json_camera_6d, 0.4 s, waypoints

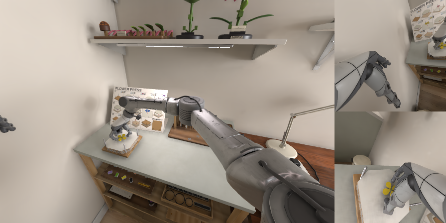R -276 161 724, 0 87 50, -89 22 -39, 34, tips 14 16 126, 16 84 125, 7 48 69, -11 45 62. L -513 84 354, 0 86 50, 45 45 -77, 104, tips 9 10 133, 25 -112 135, 6 -113 135, -11 -113 131. Base. Head -27 30. Camera 559, 0 -86 -51
{"right": {"position": [-0.276, 0.161, 0.724], "rotation": [0.449, 0.448, -0.773, -0.894, 0.222, -0.390], "gripper": 0.034, "thumb": [0.014, 0.016, 0.126], "index": [0.016, 0.084, 0.125], "middle": [0.007, 0.048, 0.069], "ring": [-0.011, 0.045, 0.062]}, "left": {"position": [-0.513, 0.084, 0.354], "rotation": [0.893, -0.225, 0.389, 0.450, 0.452, -0.771], "gripper": 0.104, "thumb": [0.009, 0.010, 0.133], "index": [0.025, -0.112, 0.135], "middle": [0.006, -0.113, 0.135], "ring": [-0.011, -0.113, 0.131]}, "base": [0.000, 0.000, 0.000], "head": [-0.467, 0.528]}

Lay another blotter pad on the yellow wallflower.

{"right": {"position": [-0.276, 0.131, 0.706], "rotation": [0.449, 0.448, -0.773, -0.894, 0.222, -0.390], "gripper": 0.036, "thumb": [0.014, 0.014, 0.127], "index": [0.016, 0.087, 0.128], "middle": [0.007, 0.047, 0.073], "ring": [-0.011, 0.044, 0.065]}, "left": {"position": [-0.513, 0.084, 0.354], "rotation": [0.893, -0.223, 0.390, 0.450, 0.452, -0.771], "gripper": 0.104, "thumb": [0.009, 0.010, 0.133], "index": [0.025, -0.112, 0.135], "middle": [0.006, -0.113, 0.135], "ring": [-0.011, -0.113, 0.131]}, "base": [0.000, 0.000, 0.000], "head": [-0.467, 0.528]}
